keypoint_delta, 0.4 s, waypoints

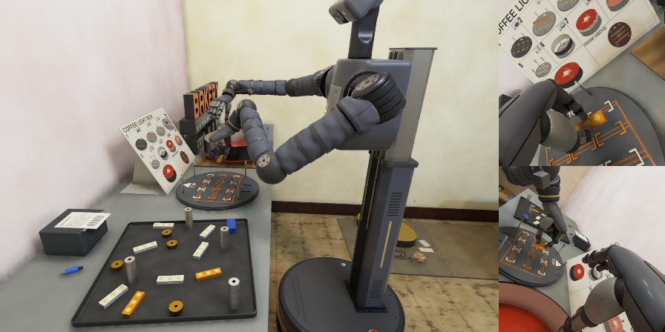R -128 296 1312, -15 90 -41, -30 -44 -85, 96, tips 15 -12 123, 21 106 124, 4 106 125, -13 107 122, -28 104 102. L -115 388 1074, -2 100 1, 99 2 -12, 5, tips 15 -32 125, 16 -60 126, 7 -45 62, -10 -43 56, -22 -42 51. Base. Camera 504, 0 37 93, 100 0 0

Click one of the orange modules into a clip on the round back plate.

R500500500t500500500i500500500m500500500r500500500l500500500 L499560500496500499507501498t501487496i502512496m500500500r500500500l500500500 B500500500
